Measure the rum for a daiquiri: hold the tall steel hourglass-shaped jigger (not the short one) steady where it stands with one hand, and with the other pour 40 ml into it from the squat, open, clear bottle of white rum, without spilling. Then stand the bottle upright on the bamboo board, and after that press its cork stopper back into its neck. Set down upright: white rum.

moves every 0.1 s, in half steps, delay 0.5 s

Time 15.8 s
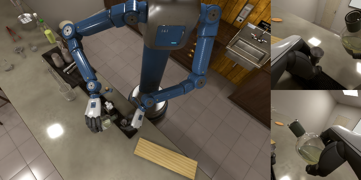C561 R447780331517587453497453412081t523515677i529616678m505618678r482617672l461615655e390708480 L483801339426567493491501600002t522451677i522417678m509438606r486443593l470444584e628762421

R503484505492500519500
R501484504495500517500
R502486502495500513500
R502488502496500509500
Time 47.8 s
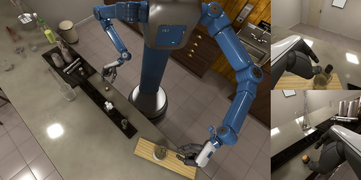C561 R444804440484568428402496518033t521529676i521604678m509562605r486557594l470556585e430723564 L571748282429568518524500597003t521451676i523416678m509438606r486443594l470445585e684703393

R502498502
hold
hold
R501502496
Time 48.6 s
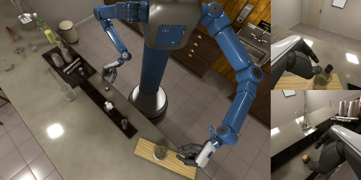C561 R445804440484568429402496518033t521529676i521604678m509562605r486557594l470556585e431723564 L571748282429568518524500597003t521451676i523416678m509438606r486443594l470445585e684703393

R495534460e504544466
R495530471e514536478
R499526484e522530492
R501516494e528522503
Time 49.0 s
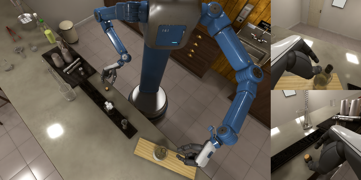C561 R444807436484568428402496518033t521529676i521604678m509562605r486557594l470556585e431726563 L571748282429568518524500597003t521451676i523416678m509438606r486443594l470445585e684703393

R502508500e529516510
R502506502t497499500e521512506
Rt496498500e510510500
Rt494498500
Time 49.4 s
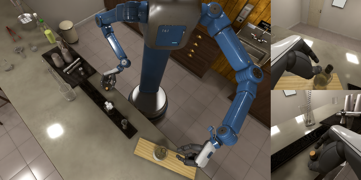C561 R443814428484568428402496518033t521529676i521604678m509562605r486558594l470556585e433735557 L571748282429568518524500597003t521451676i523416678m509438606r486443594l470445585e684703393

Rt495498501i500499500
Rt496502501i500495500
Rt496506500i500492500
Rt496509500i500489500
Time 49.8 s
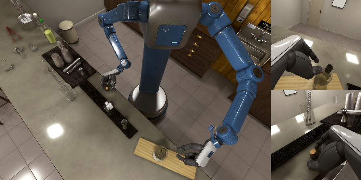C561 R443815427485568428402496518031t525531676i521604678m509562605r486557594l470556585e438737559 L572748282429568517524500597003t521451676i523416678m509438606r486443594l470445585e684703393

Rt496512500i500489500
Rt496512500i500494500
Rt496505500i500494500
Rt496503499i500496499
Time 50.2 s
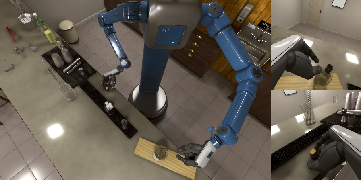C561 R443815427485568428402497517028t525532677i521600678m509562605r486557594l470556585e438737559 L571748282429568518524500597003t521451676i523416678m509438606r486443594l470445585e684703393

Rt497510496i502487496m500500497r500500497l501500498
Rt498520494i503480494m500499495r500500496l501500496
Rt498524492i503478493r500500496l501501496
Ri503480494m500500495r500500496l501501496
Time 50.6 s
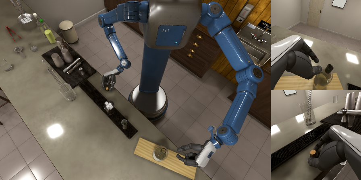C561 R443815427485568428402496517016t526540678i522593679m509562605r486557594l470556585e438737559 L572748282429568518524500597003t521451676i523416678m509438606r486443594l470445585e684703393

Rm500500495r500500496l501501496
Rt498523494r500501496
Rm500500496r500501496l500501497
Ri502479493m500500496r500501496l500501497
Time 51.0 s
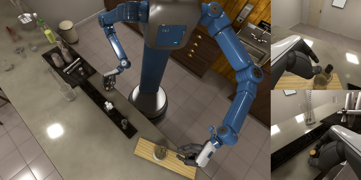C561 R443816427485568428402496518014t526540677i522589678m509561601r486557590l470556581e438738559 L571748282429568518524500597003t521451676i523416678m509438606r486443594l470445585e684703393

hold
Rm500501496r500501496l500501497
Re513508505
Re530512512
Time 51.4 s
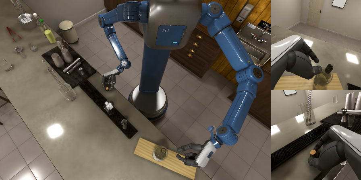C561 R443816427484568428402496518013t526541676i523589678m509561596r486558586l470557577e439738559 L571748282429568518524500597003t521451676i523416678m509438606r486443594l470445585e684703393

Rm500501498r499502498l500501499e541514518
R499504504500500500500e545514519
R499502504e544514517
R499498504e540512514
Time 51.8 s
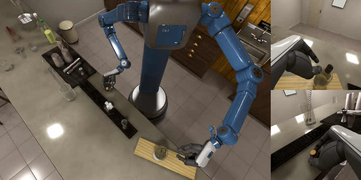C561 R443815427485568428402496517014t526541677i522589678m509563591r486559581l469559573e439738559 L571748282429568518524500597003t521451676i523416678m509438606r486443594l470445585e684703393

R500490502e532510512
R499476504
R501460504500500502500t499517495i502485495m500501500r500501499
R504442503500500508500t500510497i501491498
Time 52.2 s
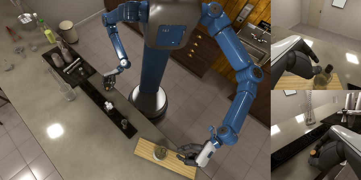C561 R443815427485568428402496517014t526541677i522589678m509564589r486560580l469560572e447739564 L571748282429568518524500597003t521451676i523416678m509438606r486443594l470445585e684703393

R508426502503502515500e506504499
R512414500503502525500t501513497i502488497e514514492
R515406497504502533500t501515497i502485496e521524488
R522406492507504540500t502517496i503483495e531542477
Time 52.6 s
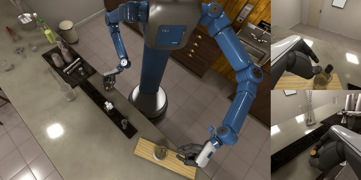C561 R443811427484568428402496517014t523541677i522589678m509564589r486560579l469560572e451739567 L571748282429568518524500597003t521451676i523416678m509438606r486443594l470445585e684704393

R529408485507504546500t502519495i503481494e537556464
R538418471507504550500t502521494i503479493e542568449
R547430458505502550500t502522493i503478493e545576435
R555444446506502552500e548580422
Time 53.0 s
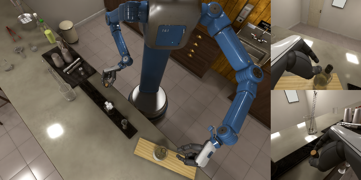C561 R444797427475567430403483518015t523541676i521591678m509564589r486561579l469560572e452739567 L571748282429568518524500597003t521451676i523416678m509438606r486443594l470445585e684703393

R563458437506502552500t503522493e545580413
R567464429506500552500e541574406
R567468425507498550500
R568472421507496548500
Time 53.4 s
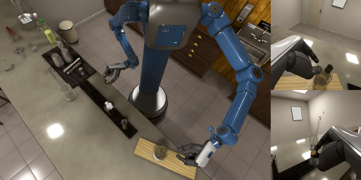C561 R449779423453560435414451518014t523542677i522590678m509564589r486561579l469560572e460748562 L571748282429568518524500597003t521451676i523416678m509438606r486443594l470445585e684703393

R567474419507496546500
R567478419509494547500
R567480417510494545500
R567482417510494545500
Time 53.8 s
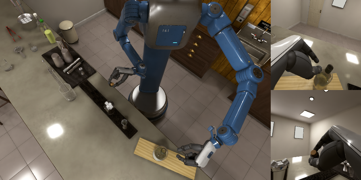C561 R461769410432542440438423515014t524542676i522590678m509564589r486561579l469560572e470764546 L571748282429568518524500597003t521451676i523416678m509438606r486443594l470445585e684703393

R567484415512494545500e497524408
R565484415512492543500e480518402
R563484414514492543500e477512408
R561486414516492544500
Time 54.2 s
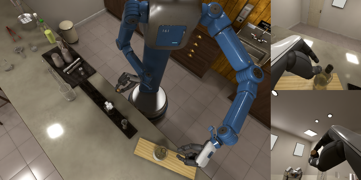C561 R477763391421519441471405507014t524542676i522590678m509564589r486561579l469560572e477776524 L572748282429568518524500597003t521451676i523416678m509438606r486443594l470445585e684703393

R561488414516490544500
R562488412518490542500
R562488412520490543500
R560488412520490543500
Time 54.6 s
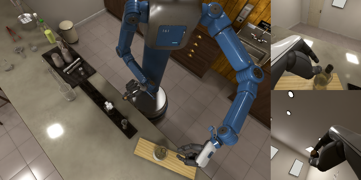C561 R491759374420499441502400498014t524542676i522590678m509564589r486561579l469560572e477780506 L572748282429568518524500597003t521451676i523416678m509438606r486443594l470445585e684703393

R559490414520490543500
R559490414522490543500e487496440
R559490414524490543500e491494443
R557488413525490541500e493494444
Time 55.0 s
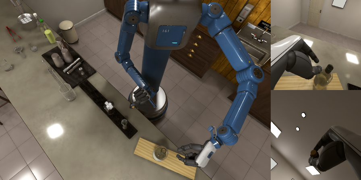C561 R504756355424483437532406487014t524542676i522590678m509564589r486561579l469560572e476781491 L572748282429568518524500597003t521451676i523416678m509438606r486443594l470445585e684703393

R557488413527490542500e495494444
R558490411531492541500e506496448
R558490411533492541500t503522494e519496453
R556490411533492539500e526496450
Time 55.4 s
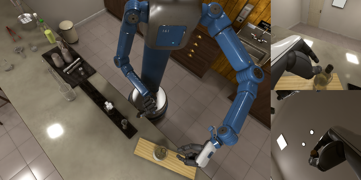C561 R515754339433472432556421477014t524542676i522590678m509564589r486561579l469560572e475781482 L572748282429568518524500597003t521451676i523416678m509438606r486443594l470445585e684703394

R554492413533494539500e522492439
R548492422532496535500e527492442
R542494433529494530500e554498462
R537494444524494525500e583502479
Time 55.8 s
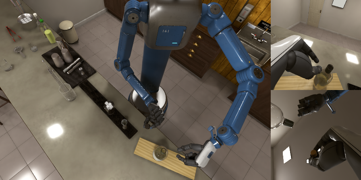C561 R530752318445467423579449465014t524542676i522590678m509564589r486561579l469560572e478780470 L572748282429568518524500597003t521451676i523416678m509438606r486443594l470445585e684703394

R529496457519496518500e586502486
R522496470516496513500e578500489
R517500477512496511500e574498494
R514498478510496510500e533494476
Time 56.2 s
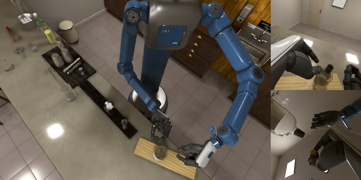C561 R540752300454471416588479458014t526542676i522590678m509564589r486561579l469560572e487779461 L572748282429568518524500597003t521451676i523416678m509438606r486443594l470445585e684703394

R514502478510498510500e469486449
R513508476510498510500e426480429
R510512478510498510500
R504510489507498505500
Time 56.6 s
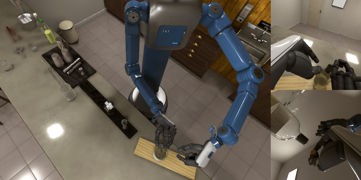C561 R546752293458474413591492458014t526542676i522590678m509564589r486561579l469560572e499780460 L572748282429568518524500597003t521451676i523416678m509438606r486443594l470445585e684703394

R502504498e475488473
Re483492480
R499496504t500515496i502485496
Rt499509498i501491498
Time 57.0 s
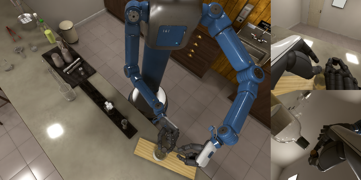C561 R550753287460476411591503459014t526542676i522590678m509564589r486561579l469560572e494777451 L572748282429568518524500597003t521451676i523416678m509438606r486443594l470445585e684703394

hold
Rt500509498
Ri501490497
R493498503
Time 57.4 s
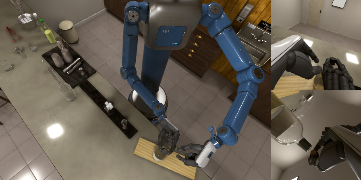C561 R550754287461477411591504459014t526542676i522590678m509564589r486561579l469560572e491776448 L572748282429568518524500597003t521451676i523416678m509438606r486443594l470445585e685703394

R491498504
hold
hold
hold
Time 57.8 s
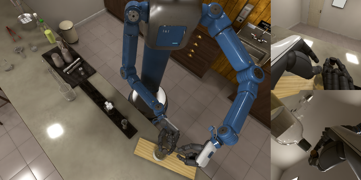C561 R550754287461477411591504460015t525541677i521591678m509564589r486561579l469560572e490776448 L572748282429568518524500597003t521451676i523416678m509438606r486443594l470445585e685703394

R499506504
R501514504e503496493
R501520504e498496489
R499516504e496496489
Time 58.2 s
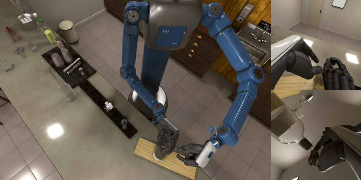C561 R549754287461477411591504460015t525541677i521590678m509564589r486561579l469560572e490776448 L572748282429568518524500597003t521451676i523416678m509438606r486443594l470445585e685703394

R499514504500500502500e498496489
R499508504498500502500e494494487
R498504502493500503500e493492484
R496502501489500504500e491492482
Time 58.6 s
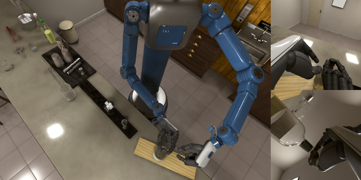C561 R550757287461477411591504459015t525541677i521590678m509564589r486561579l469560572e490776448 L572748282429568518524500597003t521451676i523416678m509438606r486443594l470445585e684703394

R496502501487500506500
R497504504486500508500
R497504504482500509500
R499506504478500510500t500511497i501489497
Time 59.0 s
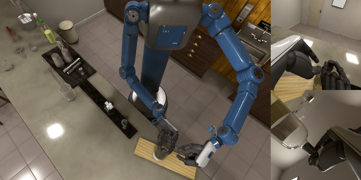C561 R550760287461475411591504459015t525541677i521590678m509564589r486561579l469560572e488776448 L572748282429568518524500597003t521451676i523416678m509438606r486443594l470445585e684703394

R499508504473500511500
R499506504473500513500t501514497i502487497
R499508506471498513500t501516496i502485496
R499508506471498513500t501518495i502483495
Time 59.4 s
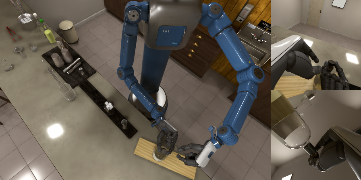C561 R550760287463465414591505459015t525541677i521590678m509564589r486561579l469560572e483773444 L572748282429568518524500597003t521451676i523416678m509438606r486443594l470445585e684703394

R501508506473500513500t501520495i503480494
R501508506477500512500t502522494i504478493
R501508506486500508500
hold
